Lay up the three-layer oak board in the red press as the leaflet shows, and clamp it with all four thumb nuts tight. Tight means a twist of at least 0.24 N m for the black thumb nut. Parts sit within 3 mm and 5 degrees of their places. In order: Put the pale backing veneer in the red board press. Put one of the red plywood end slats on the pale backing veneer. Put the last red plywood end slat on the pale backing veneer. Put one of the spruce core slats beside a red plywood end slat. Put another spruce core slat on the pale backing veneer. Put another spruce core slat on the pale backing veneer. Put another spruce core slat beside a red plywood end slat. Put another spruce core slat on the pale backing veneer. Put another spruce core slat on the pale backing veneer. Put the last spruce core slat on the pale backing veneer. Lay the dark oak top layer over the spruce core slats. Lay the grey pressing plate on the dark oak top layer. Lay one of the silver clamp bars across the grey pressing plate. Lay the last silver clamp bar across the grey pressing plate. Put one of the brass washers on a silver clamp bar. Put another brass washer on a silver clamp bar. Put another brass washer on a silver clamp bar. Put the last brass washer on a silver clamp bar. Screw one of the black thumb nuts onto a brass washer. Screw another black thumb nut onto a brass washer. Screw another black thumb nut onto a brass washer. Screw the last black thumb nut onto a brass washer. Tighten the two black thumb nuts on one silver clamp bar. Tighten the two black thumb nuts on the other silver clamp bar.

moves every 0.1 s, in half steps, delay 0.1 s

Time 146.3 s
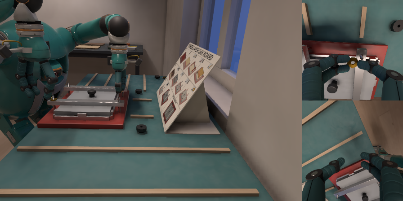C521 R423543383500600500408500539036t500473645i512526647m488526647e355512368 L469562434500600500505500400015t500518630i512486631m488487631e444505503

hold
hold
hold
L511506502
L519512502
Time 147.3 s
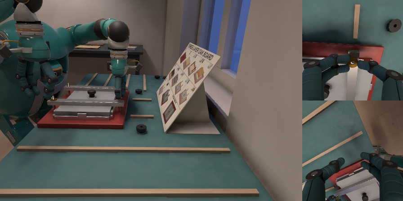C521 R423543383500600500408500539036t500473645i512526647m488526647e355512368 L471566431500600500505500400015t500518630i512486631m488487630e443508501

L498502500
L498502498
L499502496
L502502498
L500504502
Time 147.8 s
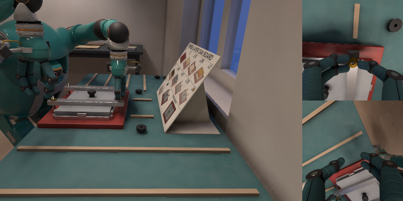C521 R423543383500600500408500539036t500473645i512526647m488526647e355512368 L471566431500600500505500400015t500518630i512486631m488487630e443509500

hold
hold
hold
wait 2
L500506500t500498499m500501500
L500510500t500501500i500501500m500501500
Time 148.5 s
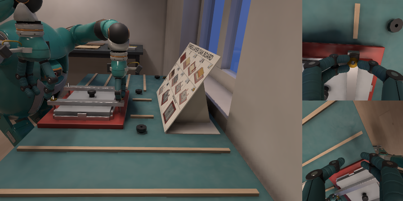C521 R423543383500600500408500539036t500473645i512526647m488526647e355512368 L471567431500600500505500400015t500518630i512486631m488487630e443509501

L500512500t500502500i500498500m500498500
L500508500t500503500i500497500m500497500
L500504500t500504500i500494500m500494500
L500494500i500494500m500493500
L503462503t500501500m500495500
